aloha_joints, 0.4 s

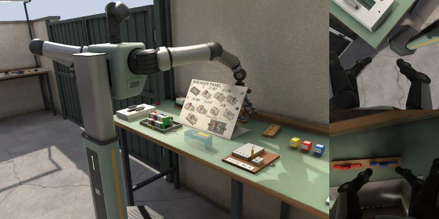R joints 97 28 -130 52 -64 27 -144, 665 -369 67, -1 -1 -100, -15 -99 1, 53, tips 0 -37 145, 23 103 129, 0 34 146, -23 102 129. L joints 70 146 -98 133 -55 26 108, 126 458 134, 26 -40 -88, -86 -52 -2, 58, tips 0 39 145, 23 -103 129, 0 -37 147, -23 -103 129. Torso joints 793. Base. Camera -759 -1220 603, 65 70 -29, 72 -69 -6
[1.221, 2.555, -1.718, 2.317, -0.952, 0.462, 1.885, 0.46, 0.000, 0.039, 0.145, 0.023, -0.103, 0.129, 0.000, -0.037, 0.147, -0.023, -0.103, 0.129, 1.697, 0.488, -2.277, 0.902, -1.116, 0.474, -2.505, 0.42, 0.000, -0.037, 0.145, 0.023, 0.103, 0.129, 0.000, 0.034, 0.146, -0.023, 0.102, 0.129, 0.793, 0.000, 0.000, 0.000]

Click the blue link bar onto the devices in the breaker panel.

[1.221, 2.555, -1.719, 2.317, -0.952, 0.463, 1.884, 0.46, 0.000, 0.039, 0.145, 0.023, -0.102, 0.129, 0.000, -0.037, 0.147, -0.023, -0.103, 0.130, 1.640, 0.476, -2.276, 0.865, -1.070, 0.468, -2.501, 0.34, 0.000, -0.031, 0.145, 0.023, 0.102, 0.129, 0.000, 0.028, 0.147, -0.023, 0.102, 0.128, 0.793, 0.000, 0.000, 0.000]
